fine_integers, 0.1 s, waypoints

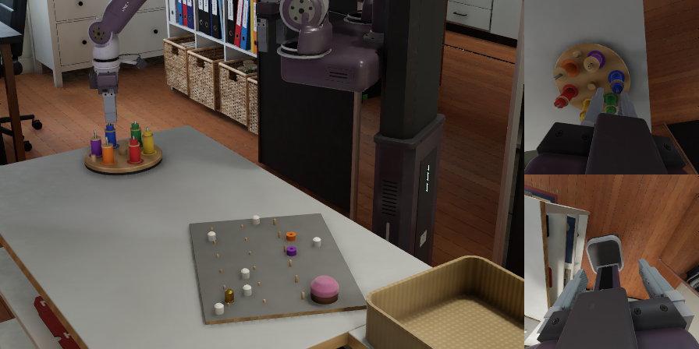R 328 -123 217, 0 0 -100, 0 -100 0, 94. L 534 362 109, 0 0 -100, 62 -78 0, 29. Base. Camera -808 1871 789, 47 -79 -39, -86 -50 -1
32838,-12346,21666,31400,7,-47,9400,53369,36229,10920,-29634,-10396,-22,2933,0,0,0

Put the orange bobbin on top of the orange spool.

32734,-12296,21711,31406,7,-14,9400,44121,39207,12043,-29620,-10525,15,3433,1,9,-4
